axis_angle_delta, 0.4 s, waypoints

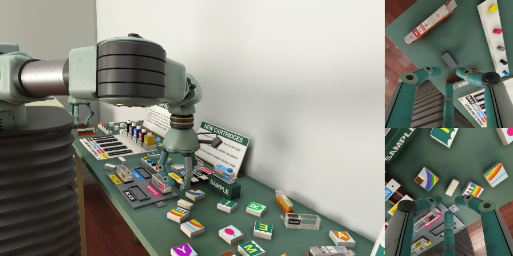R 421 -360 63, -1 -4 -100, -94 -35 2, 27, tips 0 -23 145, 18 11 145, -18 10 145. L 348 414 49, 0 -9 -100, 100 0 0, 32, tips 0 24 146, 21 -12 146, -21 -12 146. Base. Camera 64 -918 390, 55 79 -26, 83 -56 5

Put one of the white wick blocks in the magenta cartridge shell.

right position: 0.2 -1.8 -1.6; rotation: -0.12 -0.03 0.99 4.0; gripper: 3.3; thumb: 0.0 -0.2 0.1; index: 0.3 0.1 0.1; middle: -0.3 0.2 0.1
left position: 0.0 0.0 0.0; gripper: 3.3; thumb: 0.0 0.0 0.0; index: 0.0 0.0 0.0; middle: 0.0 0.0 0.0
base: -0.1 0.0 0.0
